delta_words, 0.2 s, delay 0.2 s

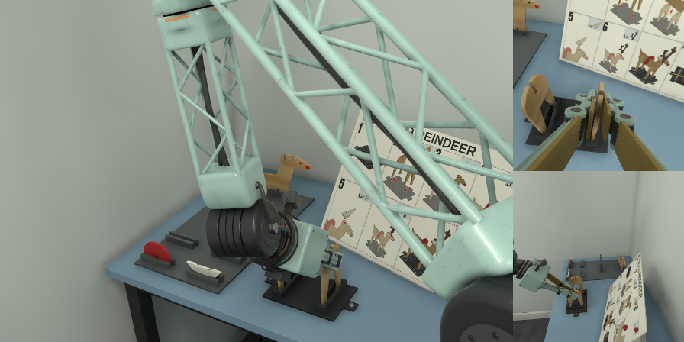R 79 747 1024, 41 65 64, 84 0 -55, 10. Camera 845, -4 47 88, 100 8 0

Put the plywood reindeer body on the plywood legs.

R left 3 up 60 away 8 ccw 1 tipleft 2 open 18
